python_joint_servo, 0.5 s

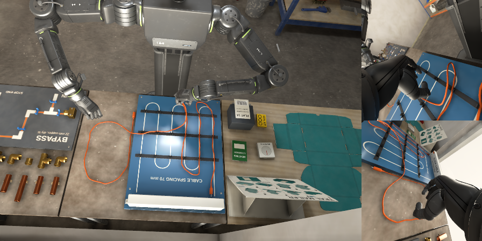R joints 97 89 -116 116 105 -40 -47, 413 -333 161, 8 -4 -100, 51 86 0, 13, tips 14 21 91, 14 57 91, 6 36 62, -8 34 55, -18 33 50. L joints 59 50 -82 131 85 -59 -42, 304 57 145, 7 -3 -100, 41 91 0, 13, tips 15 -22 90, 14 -58 91, 6 -36 62, -9 -34 56, -18 -33 50. Torso joints 781. Base. Camera 914 -16 1137, -46 6 -89, -3 100 9
right.servo_j([1.689, 1.560, -2.032, 2.019, 1.830, -0.695, -0.824])
right.gripper.move(0.013)
right.move_thumb(0.014, 0.021, 0.091)
right.move_index(0.014, 0.057, 0.091)
right.move_middle(0.006, 0.036, 0.062)
right.move_ring(-0.008, 0.034, 0.055)
right.move_little(-0.018, 0.033, 0.050)
left.servo_j([1.029, 0.876, -1.429, 2.283, 1.479, -1.023, -0.737])
left.gripper.move(0.013)
left.move_thumb(0.015, -0.022, 0.090)
left.move_index(0.014, -0.058, 0.091)
left.move_middle(0.006, -0.036, 0.062)
left.move_ring(-0.009, -0.034, 0.056)
left.move_little(-0.018, -0.033, 0.050)
torso.move(0.781)
base.move(0.000, 0.000, 0.000)

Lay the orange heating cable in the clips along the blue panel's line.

right.servo_j([1.506, 1.341, -2.030, 2.209, 0.791, -0.617, 0.598])
right.move_ring(-0.008, 0.034, 0.056)
right.move_little(-0.018, 0.032, 0.049)
left.servo_j([0.859, 0.952, -1.462, 2.346, 1.110, -0.884, -0.360])
left.move_thumb(0.015, -0.021, 0.091)
left.move_ring(-0.009, -0.034, 0.055)
